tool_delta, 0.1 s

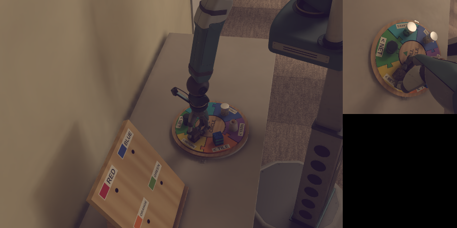R -26 1108 1017, -42 80 -43, 56 60 57, 23, tips 15 38 122, 23 74 94, 4 78 99. Base. Camera 2039, -6 70 72, 100 9 0

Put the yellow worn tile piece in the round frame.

R500502501500499499485t501512495i500499500m500499500 B500500500
